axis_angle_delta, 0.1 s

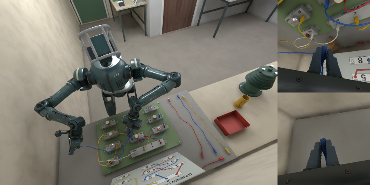R 553 -264 236, 46 -48 -75, -87 -42 -26, 12. L 507 92 207, 52 -34 -79, 56 83 1, 12. Base. Camera 777 179 1005, -60 2 -80, 15 98 -9

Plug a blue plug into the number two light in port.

right position: -4.0 5.1 0.7; rotation: 0.99 -0.12 0.11 9.1; gripper: 0.0
left position: 2.4 5.7 -0.1; rotation: 0.16 0.11 -0.98 10.7; gripper: 0.0
base: 0.0 0.0 0.0
